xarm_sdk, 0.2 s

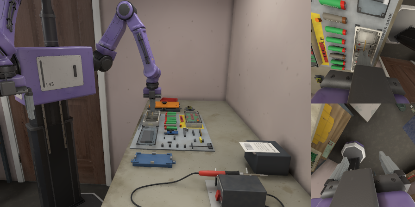R 415 -280 229, 0 0 -100, 0 -100 0, 94. L 310 401 81, 0 0 -100, -77 -64 0, 0. Base. Camera 1125 -410 439, -67 69 -27, 72 70 -1
right.set_servo_cartesian([415.2, -279.9, 229.1, 180.0, 0.1, 0.0])
right.set_gripper_position(850)
left.set_servo_cartesian([310.1, 400.9, 80.7, -179.8, -0.1, -50.2])
left.set_gripper_position(3)
base.move(0.0, 0.0, 0.0)

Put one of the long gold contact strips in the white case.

right.set_servo_cartesian([415.2, -280.1, 229.1, 180.0, 0.0, 0.0])
left.set_servo_cartesian([268.3, 396.9, 70.0, -180.1, 0.1, -50.3])
left.set_gripper_position(0)
